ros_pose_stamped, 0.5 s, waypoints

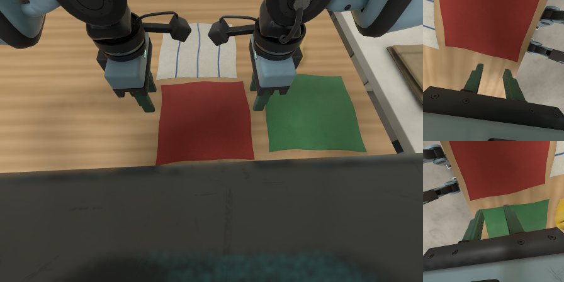R 412 -110 975, 1 -1 -100, 100 0 1, 40. L 417 112 980, 1 0 -100, -100 0 -1, 40. Base. Head -3 66. Camera 167 -3 1302, 41 -2 -91, -5 -100 0
right_pose: {position: {x: 0.4119, y: -0.1103, z: 0.9755}, orientation: {x: 0.707, y: 0.707, z: -0.001, w: 0.005}}
right_gripper: {position: 0.0396}
left_pose: {position: {x: 0.4166, y: 0.1117, z: 0.9799}, orientation: {x: -0.708, y: 0.706, z: -0.001, w: 0.003}}
left_gripper: {position: 0.0397}
base: {forward: 0.0000, left: 0.0000, turn_left: 0.000}
head: {pan: -0.050, tilt: 1.149}

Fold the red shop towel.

right_pose: {position: {x: 0.4541, y: -0.1100, z: 0.8661}, orientation: {x: 0.695, y: 0.719, z: -0.001, w: 0.007}}
left_pose: {position: {x: 0.4470, y: 0.1151, z: 0.8685}, orientation: {x: -0.718, y: 0.696, z: -0.001, w: 0.004}}
base: {forward: 0.0000, left: 0.0001, turn_left: 0.000}
